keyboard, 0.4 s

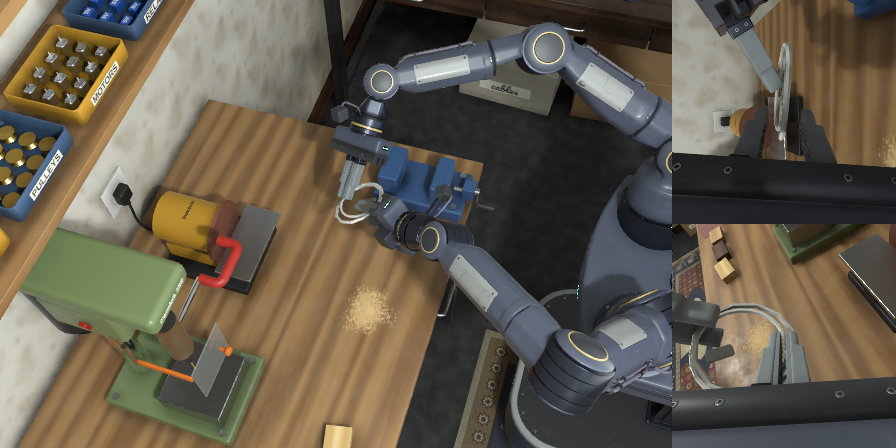R -81 1247 816, -35 59 -73, -78 26 58, 4. L -39 1224 752, -60 53 61, 45 84 -29, 32. Camera 1444, -7 86 51, 100 8 0

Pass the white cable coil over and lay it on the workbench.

R> x4 L> d17 r16 s23 z8
